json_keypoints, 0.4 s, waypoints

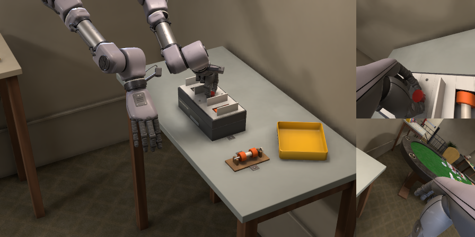R 621 44 166, 0 0 -100, 100 0 0, 96, tips 15 -12 123, 26 105 124, 5 106 125, -16 106 122, -40 102 103. L 373 340 103, 1 1 -100, 77 -64 1, 10, tips 14 -29 124, 22 -63 125, 5 -45 63, -12 -43 56, -28 -40 51. Base. Camera 1946 -332 1124, -79 28 -55, 35 94 -2
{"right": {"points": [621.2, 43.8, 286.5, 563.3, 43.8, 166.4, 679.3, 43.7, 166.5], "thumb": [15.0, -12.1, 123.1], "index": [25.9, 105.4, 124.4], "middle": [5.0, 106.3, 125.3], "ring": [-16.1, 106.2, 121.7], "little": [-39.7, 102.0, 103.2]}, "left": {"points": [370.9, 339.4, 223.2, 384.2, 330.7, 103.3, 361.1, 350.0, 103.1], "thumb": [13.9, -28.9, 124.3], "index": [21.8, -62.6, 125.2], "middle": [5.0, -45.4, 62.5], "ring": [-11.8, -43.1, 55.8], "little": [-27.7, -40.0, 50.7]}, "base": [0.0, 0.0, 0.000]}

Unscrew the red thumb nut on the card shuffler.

{"right": {"points": [621.2, 44.1, 286.5, 563.2, 44.1, 166.5, 679.2, 44.0, 166.5]}, "left": {"points": [372.8, 340.2, 223.2, 384.7, 328.9, 103.2, 361.6, 352.2, 103.2], "thumb": [14.6, -26.5, 124.4], "index": [22.0, -64.6, 124.5], "middle": [5.0, -45.5, 62.5], "ring": [-11.6, -42.2, 55.7], "little": [-27.3, -39.3, 51.3]}, "base": [0.1, 0.0, 0.000]}
